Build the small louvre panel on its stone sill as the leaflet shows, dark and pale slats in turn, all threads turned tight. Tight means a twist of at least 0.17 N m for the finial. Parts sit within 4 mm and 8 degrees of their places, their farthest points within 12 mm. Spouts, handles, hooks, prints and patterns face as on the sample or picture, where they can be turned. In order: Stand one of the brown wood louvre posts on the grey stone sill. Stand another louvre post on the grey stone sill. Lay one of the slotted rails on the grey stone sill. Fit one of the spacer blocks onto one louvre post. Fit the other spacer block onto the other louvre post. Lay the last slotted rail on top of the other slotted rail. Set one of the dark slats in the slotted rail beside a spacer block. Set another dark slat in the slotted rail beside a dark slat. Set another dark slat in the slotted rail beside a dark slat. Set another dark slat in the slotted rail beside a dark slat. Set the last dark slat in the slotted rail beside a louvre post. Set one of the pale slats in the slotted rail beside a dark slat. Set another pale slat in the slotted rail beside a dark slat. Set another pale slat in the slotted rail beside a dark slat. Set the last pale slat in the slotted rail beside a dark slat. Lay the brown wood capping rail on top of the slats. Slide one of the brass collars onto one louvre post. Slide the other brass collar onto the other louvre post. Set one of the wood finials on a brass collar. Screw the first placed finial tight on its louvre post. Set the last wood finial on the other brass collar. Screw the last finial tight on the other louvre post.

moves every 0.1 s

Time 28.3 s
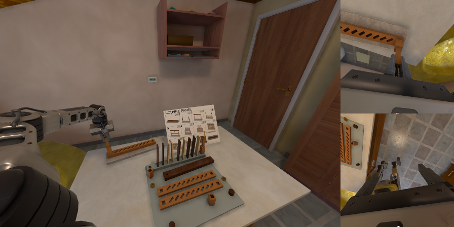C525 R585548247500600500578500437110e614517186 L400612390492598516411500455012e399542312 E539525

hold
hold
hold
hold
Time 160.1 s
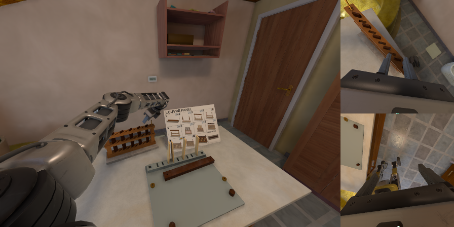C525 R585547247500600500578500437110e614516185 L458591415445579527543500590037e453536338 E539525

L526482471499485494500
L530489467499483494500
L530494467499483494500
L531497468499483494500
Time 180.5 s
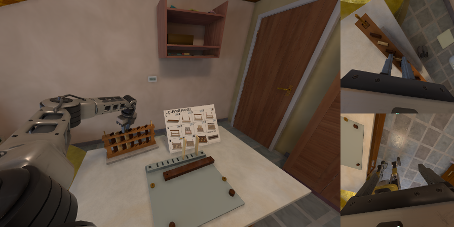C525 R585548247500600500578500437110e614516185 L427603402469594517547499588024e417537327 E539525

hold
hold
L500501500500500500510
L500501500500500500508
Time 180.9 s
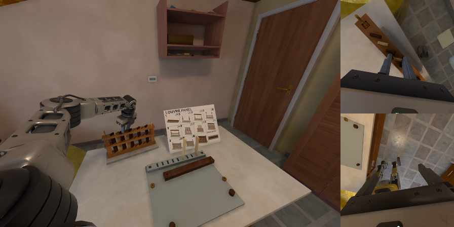C525 R585548247500600500578500437110e614516185 L427603402470594517547499588029e417537327 E539525

hold
L500496500
L500492500
L500487500
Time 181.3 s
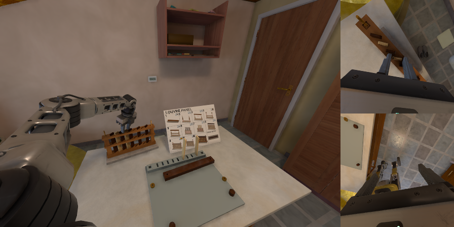C525 R585548247500600500578500437110e614516185 L427602402470594517547499588032e417537327 E539525

L500482500500501500500
L505481499500504500500
L511484498500508500500
L517488498501512500500
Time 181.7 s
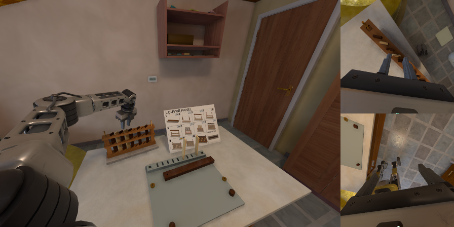C525 R585548247500600500578500437110e614516185 L428595402471594518551499586032e416536326 E539525

L522492497501516500500
L525495496501518500500
L526497496501519500505
L526498496501519500500
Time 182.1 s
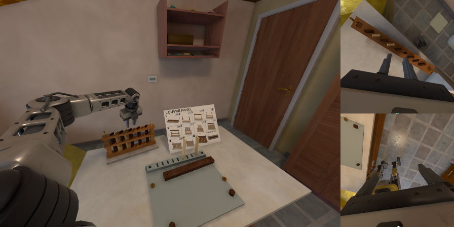C525 R585548247500600500578500437110e614516185 L439592400477593527572498569037e414536324 E539525

L526499496501519500500e498498498
L526499496501518500500e498498498
L527500495501518499500e499498499
L527500495501519500500
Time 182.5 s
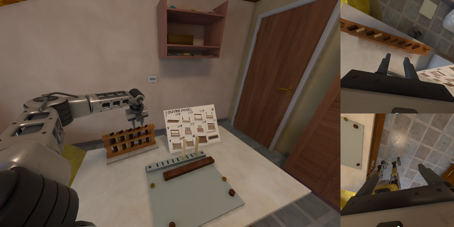C525 R585548247500600500578500437110e614516185 L450591398485593534588497547037e413535324 E539525

L526500496501519500500
L526500496502519499500
L526500495501518499500
L526500494501518500500
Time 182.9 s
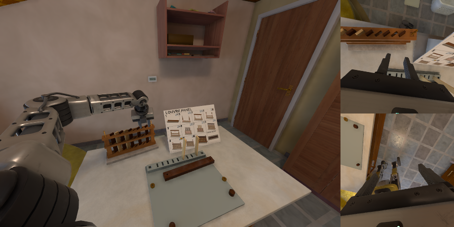C525 R585548247500600500578500437110e614516185 L461591396496592539598496521037e413535324 E539525

L528500495501519500500
L527500495501519500500
L527499495501519500500
L526499494501519500500
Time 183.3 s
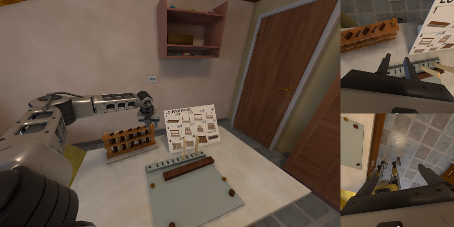C525 R585548247500600500578500437110e614516185 L473591394507591540600496492037e415535325 E539525

L526500494501518500500
L527500495502518499500
L527500494501519499500
L526499494501519500500e509496505
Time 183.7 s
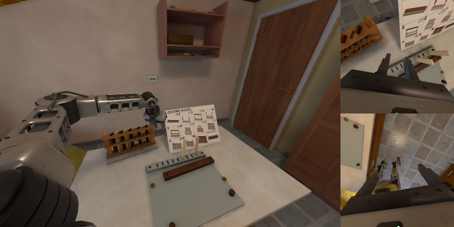C525 R585548247500600500578500437110e614516185 L483591392516591539595496469037e418535327 E539525

L526499494501519500500e511494506
L526499494501518500500
L526500493501518500500
L526500493501519500500
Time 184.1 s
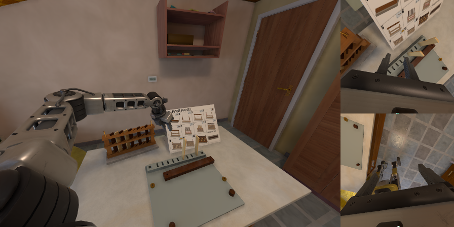C525 R585548247500600500578500437110e614516185 L496591389527590533581497441037e422533329 E539525

L526500494502519500500
L526500494502519499500
L526501493501518499500
L526502493501518500500
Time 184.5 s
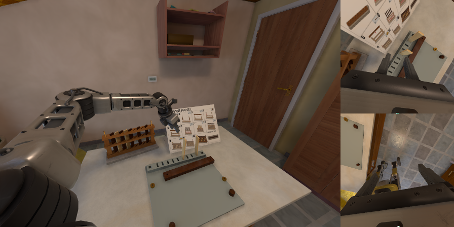C525 R585548247500600500578500437110e614516185 L506591387535589527563498423037e428533332 E539525

L526503493501519500500
L524506493501518500500
L520507494501515500500
L514509496501510500500
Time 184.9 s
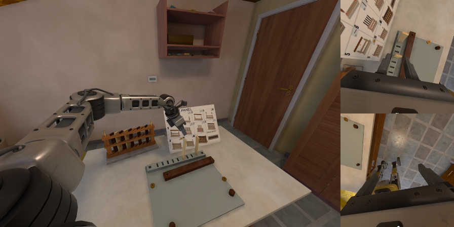C525 R585548247500600500578500437110e614516185 L516593384541589518541500409037e435534335 E539525

L508509498500506500500
L503506499500503500500
hold
L500500500
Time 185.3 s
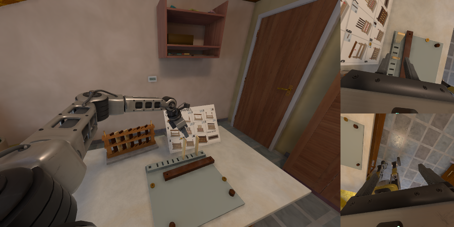C525 R585548247500600500578500437110e614516185 L519596383543589515533500406037e436535335 E539525

hold
hold
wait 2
L501506500
L502513500
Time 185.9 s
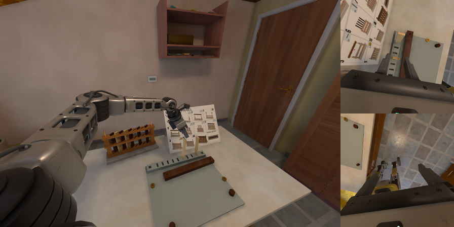C525 R585548247500600500578500437110e614516185 L520597383543589515533500406037e437536335 E539525

L502519500499501501500
L501520501
L500516500
L500510500
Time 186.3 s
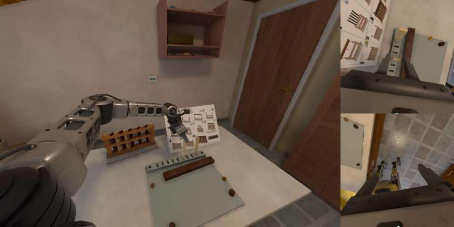C525 R585548247500600500578500437110e614516185 L520604383542590514532500405037e439538336 E539525

L500505500
hold
hold
L500500500500500500482
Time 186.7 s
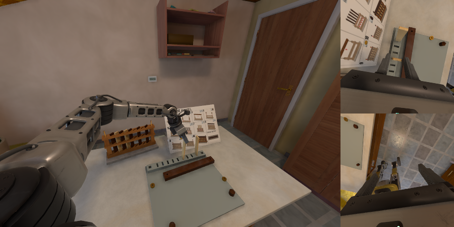C525 R585548247500600500578500437110e614516185 L520606383542590514532500405037e439539336 E539525

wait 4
L500500500500500500493
hold
hold
L500494500e501494500
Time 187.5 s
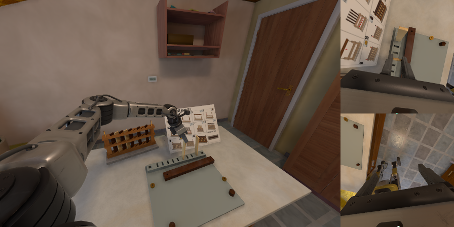C525 R585548247500600500578500437110e614516185 L520606383542590514533500405024e439539336 E539525

L500487500
L501476500
L500468501500499500500
L495463503500495500500
